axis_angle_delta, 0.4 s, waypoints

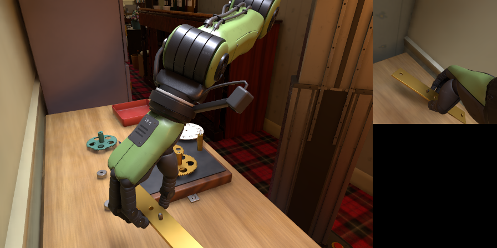R 586 -357 161, -6 5 -100, 82 -57 -8, 23, tips 14 27 124, 24 65 125, 6 65 125, -10 43 56. Base. Camera 825 -232 430, -86 -27 -44, -30 95 1

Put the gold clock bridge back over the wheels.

position: -5.0 -1.6 0.2; rotation: 0.23 0.19 -0.95 16.9; gripper: 0.8; thumb: 0.2 2.0 -0.6; index: -0.1 -1.0 -0.3; middle: -0.1 -1.2 -0.5; ring: 0.0 -0.1 0.0
